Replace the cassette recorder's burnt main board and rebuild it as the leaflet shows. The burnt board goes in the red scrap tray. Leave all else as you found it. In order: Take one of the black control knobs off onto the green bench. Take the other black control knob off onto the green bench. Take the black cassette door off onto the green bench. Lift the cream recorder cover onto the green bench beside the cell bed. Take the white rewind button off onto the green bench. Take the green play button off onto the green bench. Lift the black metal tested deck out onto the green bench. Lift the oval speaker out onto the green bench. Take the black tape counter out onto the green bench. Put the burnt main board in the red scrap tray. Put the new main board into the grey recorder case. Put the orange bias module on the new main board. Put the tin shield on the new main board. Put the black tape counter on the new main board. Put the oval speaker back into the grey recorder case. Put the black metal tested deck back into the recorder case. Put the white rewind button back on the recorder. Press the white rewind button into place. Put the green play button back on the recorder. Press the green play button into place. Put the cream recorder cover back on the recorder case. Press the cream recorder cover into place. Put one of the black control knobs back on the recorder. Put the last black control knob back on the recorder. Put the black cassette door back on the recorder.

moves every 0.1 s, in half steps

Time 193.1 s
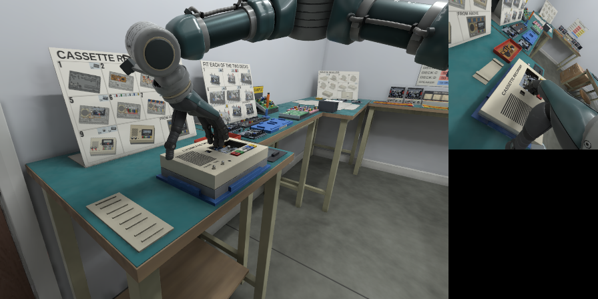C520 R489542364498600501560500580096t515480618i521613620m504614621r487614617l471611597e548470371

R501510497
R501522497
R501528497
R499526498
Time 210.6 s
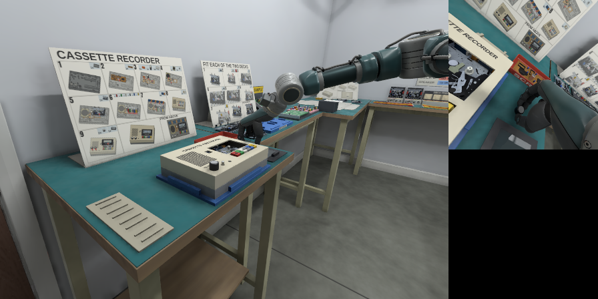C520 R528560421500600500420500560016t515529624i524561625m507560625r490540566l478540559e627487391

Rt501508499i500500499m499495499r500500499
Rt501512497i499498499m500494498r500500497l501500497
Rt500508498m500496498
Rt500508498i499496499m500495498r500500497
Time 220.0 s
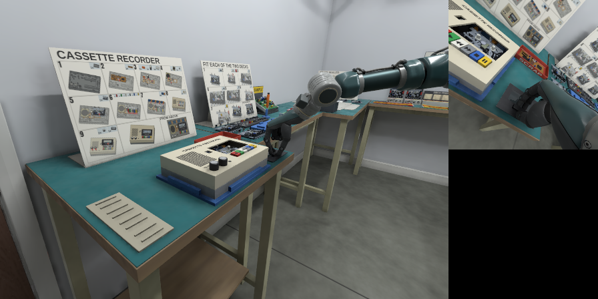C520 R548559410500600500421500561007t515536625i524559626m507559625r490540566l479539560e648492381

Rt502514495i498491497m499493497r500500497l501500497
Rt502515495i498491497m499493497r500500497l501501497
Ri498491497m500493497r500500497
Rr500500497l500500498
Rr500500497l500500498
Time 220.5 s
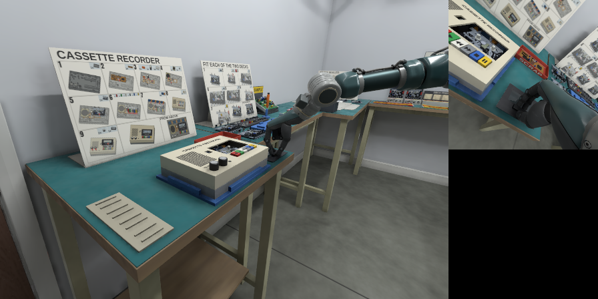C520 R548559410500600500421500561005t515537625i524557626m506558625r490541562l479540556e648492381

hold
Rr500500497l500501498
R501498497
R501480497r500501497l500501498
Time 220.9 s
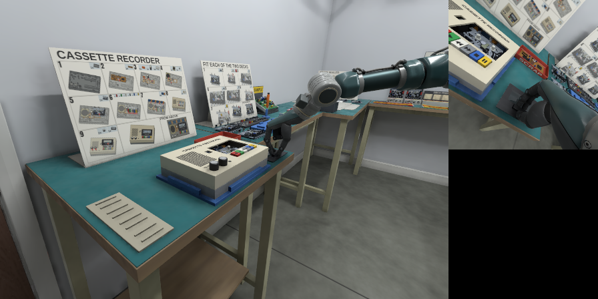C520 R548558410500600499421500561005t515537625i524557626m507558625r490540558l479541553e648492381

R499456498
R498428496
R494416492r499501499l500501499
R473426477
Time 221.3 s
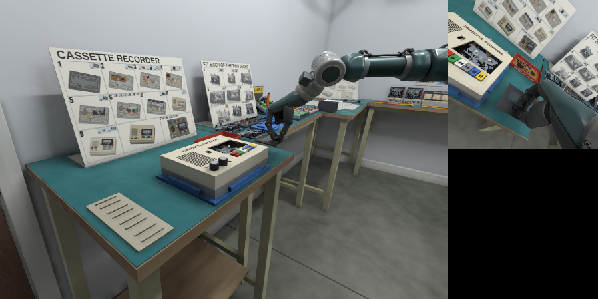C520 R547544409499600500421500561005t515537625i524557626m507558625r490542556l478542552e650492380

R448450459
R427474447e434460533
R420492441
R419498437502498499500
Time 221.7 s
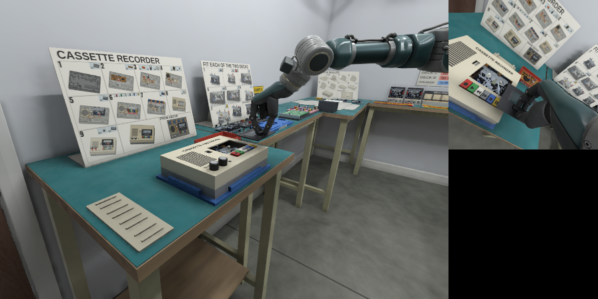C520 R532539398500600500421500561005t515537625i524557626m507558625r490542556l478542551e637484387

R420500436
R423498437e409468522
R428500444e410472515
R447506458
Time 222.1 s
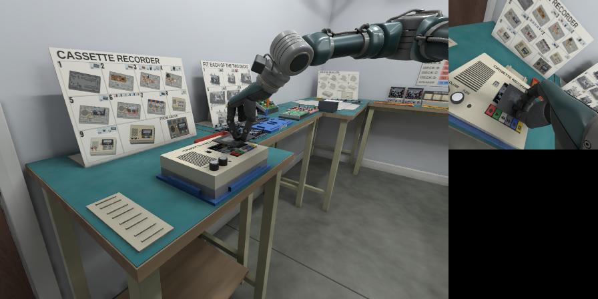C520 R516539386500600500420500561005t515537625i524557626m507558625r490542556l478542551e617477392

R467512473498498501500
R488510488
R498504494500500500500
hold
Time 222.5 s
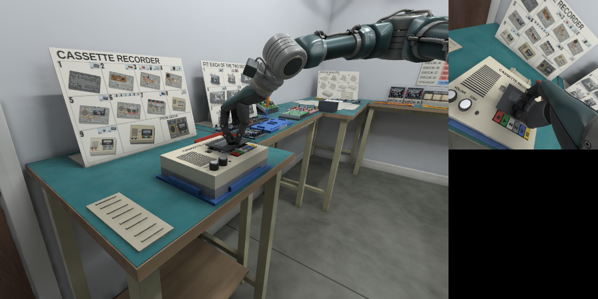C520 R513541384500600500420500560005t515537625i524557626m507558625r490542556l478542551e612477393

hold
R499500507495504489500
R497502514491506480500
R495504509493504483500
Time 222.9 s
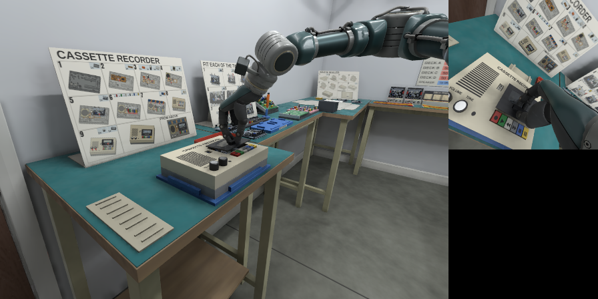C520 R513542386509599496422510562005t515537625i524557626m507558625r490542556l478542551e609476393

R498506501
R500504496t501515495i499492498r500501499
R499502494
R498502494497500503500
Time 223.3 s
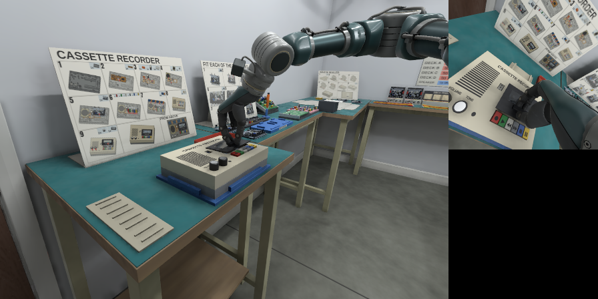C520 R513543385510599495423511562005t514537625i524556626m507557625r490543556l478542551e607476393

R497504499495500504500
R499504503495500504500
R496502502
R499504498502500504500
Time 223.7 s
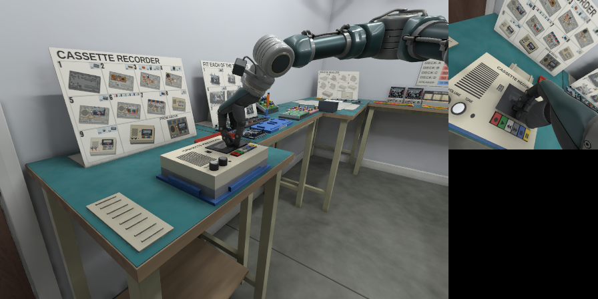C520 R512543386507599492422511562005t514536625i524556626m507557625r490543556l478542551e609477393

R501508497504500505500t502516494i498494497m499495498
R503510497503500503500
R503514497
R503522497
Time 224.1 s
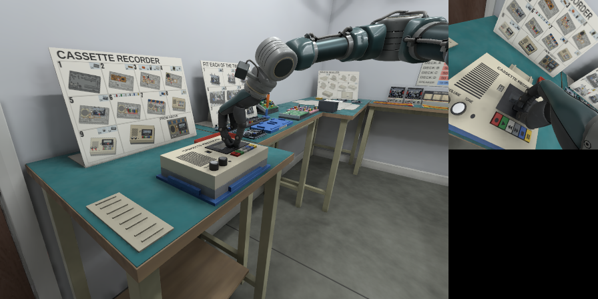C520 R512544386504600495422507562005t514535625i524555625m506556624r490543556l478542551e609478393

R503528497e501504502
hold
hold
R505514496503500501500
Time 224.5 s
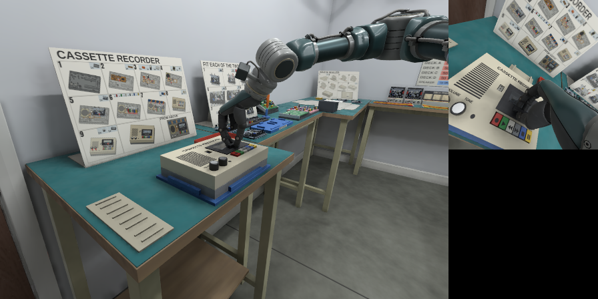C520 R512544386504600495422506562005t513535625i524555625m506556624r490543556l478542551e609478393

R507504495506500504500
R505500496504500505500
R503498497t503515495i498492498m500494498
hold
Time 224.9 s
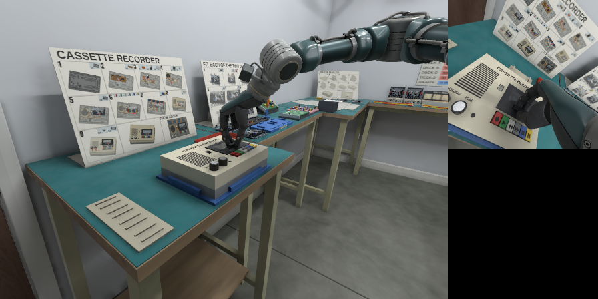C520 R513544386501600497422502562005t514536624i523556626m506557625r490543556l478542551e611478393

R501498497
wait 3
Rt501511497i499494498m500495498
Rt500504499i500498499m500498499
Rt500499500i500501500m500501500
Rt500499500i500501500m500501500
Rt500498500i499502500m500502500
Rt500498500i499502500m500502500
Rt500495500i500507500m500506500r500499501l500499501
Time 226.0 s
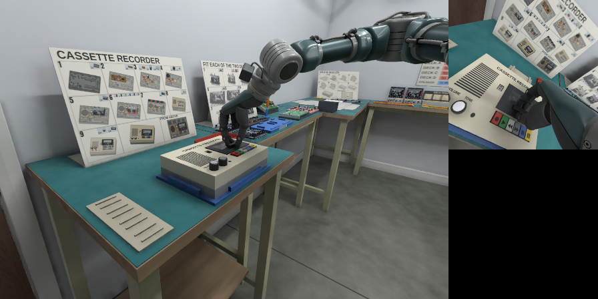C520 R513544386501600497422502562010t514534625i523559626m506559625r490543556l478542551e611478393

Rt501495500i500508499r500499502l500500503
Rt501497500i501507499r500500505l500499504
Ri501502500m500501500r500499504l501498506
R499494498i501499500r500499507
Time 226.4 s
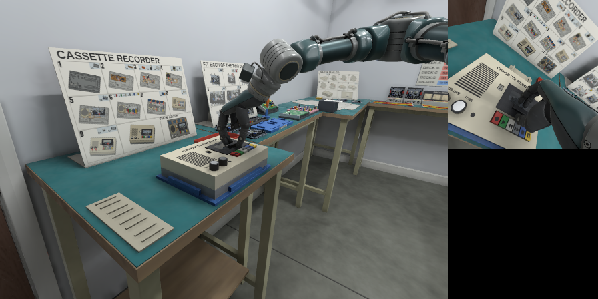C520 R513544386501600497422503562021t515529625i523566625m506564625r490542559l478541555e611478393

R500472496i500498500l500500502
R500446496r500499503l500500502
R502420495r500500502e511468491
R505406491t500497500i500502500m500503500e512462488
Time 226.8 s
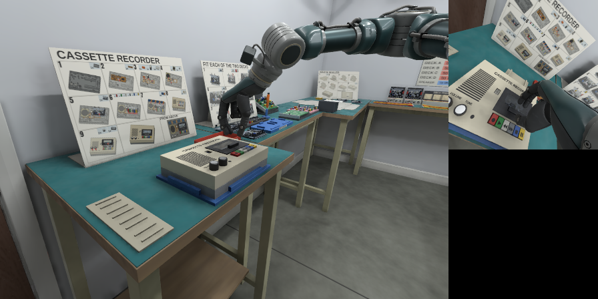C520 R513534386501600497422502562020t515529625i524565625m506564625r490540565l478540559e613474392

R520416465503498501500t500492500i500508500m500508500r500500501l501499501
R536444441504496500500t500487500i500513500m500513500
R539472438504496500500t500484500i500516500m500516500
R531490450t500482500i500517500m500517500
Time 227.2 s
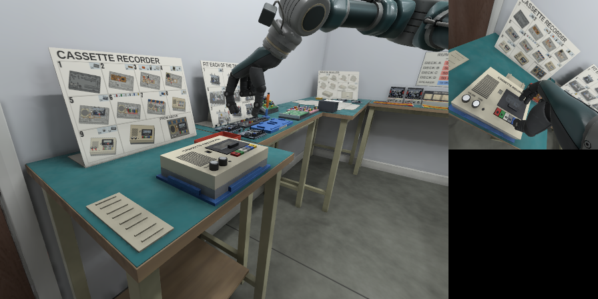C520 R519521376500600500421500561046t515517625i524578625m507578625r490540566l479539560e617470390

R516500471
hold
R500500496500500500500
hold
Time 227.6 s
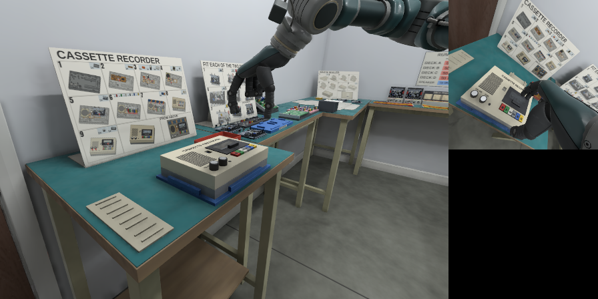C520 R521521373500600500421500561070t515504625i524589625m507589625r490540566l479539560e618470390

hold
R499500498
hold
hold
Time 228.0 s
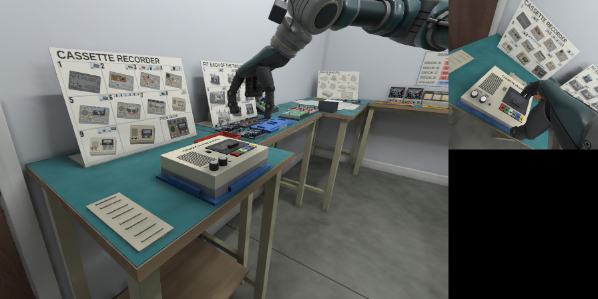C520 R521521373500600500421500561070t515504625i524589625m507589625r490540566l479539560e618470390

hold
hold
hold
hold
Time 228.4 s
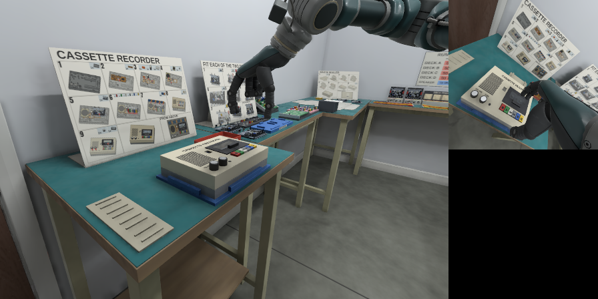C520 R521521373500600500421500561070t515504625i524589625m507589625r490540566l479539560e618470390

hold
hold
hold
hold
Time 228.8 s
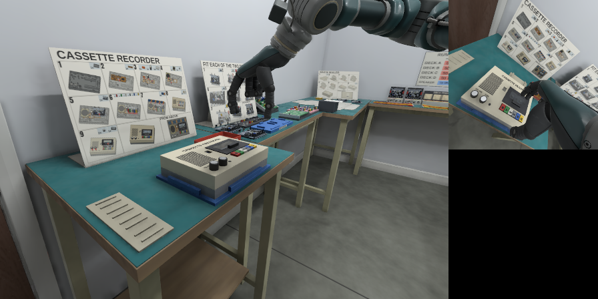C520 R521521373500600500421500561070t515504625i524589625m507589625r490540566l479539560e618470390

done
